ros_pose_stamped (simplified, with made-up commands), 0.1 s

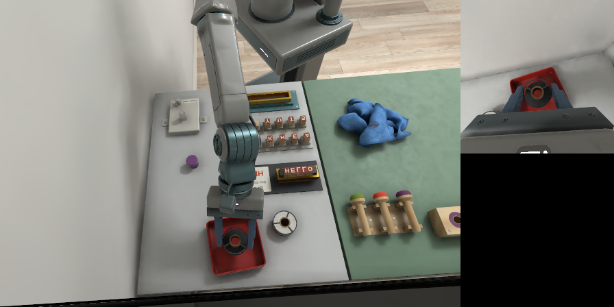R 572 636 61, 37 55 -75, 83 -55 0, 55. Base. Camera 600 735 660, -18 -43 -89, -87 49 -6
pose: {position: {x: 0.5717, y: 0.6362, z: 0.0612}, orientation: {x: -0.824, y: -0.442, z: -0.312, w: 0.168}}
gripper: {position: 0.0552}
base: {forward: 0.0000, left: 0.0000, turn_left: 0.000}

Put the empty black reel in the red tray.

pose: {position: {x: 0.5714, y: 0.6342, z: 0.0380}, orientation: {x: -0.825, y: -0.441, z: -0.311, w: 0.168}}
gripper: {position: 0.0512}
